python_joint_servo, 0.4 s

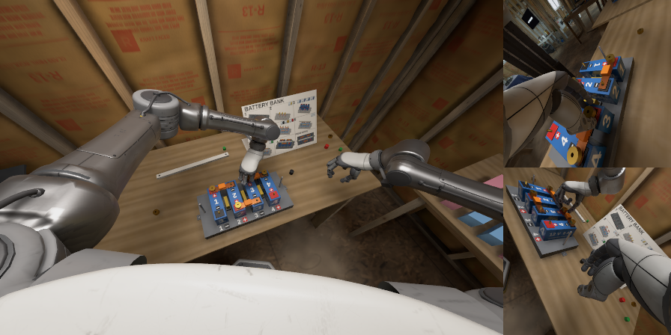R joints 24 77 -46 127 70 -41 -5, 505 -301 193, 1 0 -100, 55 83 1, 29, tips 15 28 134, 26 73 135, 7 73 135, -11 44 71. L joints 74 25 -90 86 109 -91 -126, 513 60 128, -1 0 -100, 95 -32 -1, 28, tips 15 -28 134, 26 -72 136, 7 -72 135, -11 -44 70. Torso joints 924. Base. Head 5 55. Camera 128 4 761, 57 5 -82, 9 -100 0
right.servo_j([0.415, 1.341, -0.808, 2.209, 1.214, -0.717, -0.082])
right.gripper.move(0.029)
right.move_thumb(0.015, 0.028, 0.134)
right.move_index(0.026, 0.073, 0.135)
right.move_middle(0.007, 0.073, 0.135)
right.move_ring(-0.011, 0.044, 0.071)
left.servo_j([1.293, 0.431, -1.563, 1.496, 1.906, -1.596, -2.204])
left.gripper.move(0.028)
left.move_thumb(0.015, -0.028, 0.134)
left.move_index(0.026, -0.072, 0.136)
left.move_middle(0.007, -0.072, 0.135)
left.move_ring(-0.011, -0.044, 0.070)
torso.move(0.924)
base.move(0.000, 0.000, 0.000)
head.move(0.093, 0.961)

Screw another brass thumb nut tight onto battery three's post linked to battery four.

right.servo_j([0.415, 1.340, -0.808, 2.209, 1.211, -0.719, -0.080])
right.gripper.move(0.028)
right.move_index(0.026, 0.073, 0.136)
right.move_middle(0.006, 0.074, 0.135)
right.move_ring(-0.011, 0.044, 0.070)
left.servo_j([1.266, 0.559, -1.503, 1.556, 2.018, -1.383, -1.827])
left.move_index(0.026, -0.072, 0.135)
left.move_middle(0.007, -0.073, 0.135)
left.move_ring(-0.011, -0.044, 0.071)
head.move(0.095, 0.961)
